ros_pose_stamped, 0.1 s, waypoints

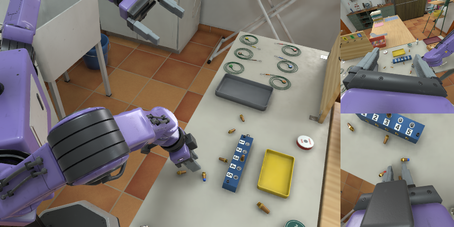R 516 -139 49, 48 -6 -87, -14 -99 0, 26. L 493 61 392, 61 -73 -32, -79 -52 -32, 94. Camera 291 -603 786, 21 66 -72, 96 -29 1
right_pose: {position: {x: 0.5165, y: -0.1386, z: 0.0495}, orientation: {x: 0.966, y: -0.066, z: 0.250, w: 0.016}}
right_gripper: {position: 0.0263}
left_pose: {position: {x: 0.4930, y: 0.0606, z: 0.3925}, orientation: {x: 0.667, y: -0.463, z: 0.563, w: 0.153}}
left_gripper: {position: 0.0940}

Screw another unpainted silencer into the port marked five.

right_pose: {position: {x: 0.4832, y: -0.1341, z: 0.0383}, orientation: {x: 0.974, y: -0.060, z: 0.220, w: 0.013}}
left_pose: {position: {x: 0.4931, y: 0.0609, z: 0.3921}, orientation: {x: 0.667, y: -0.463, z: 0.563, w: 0.152}}
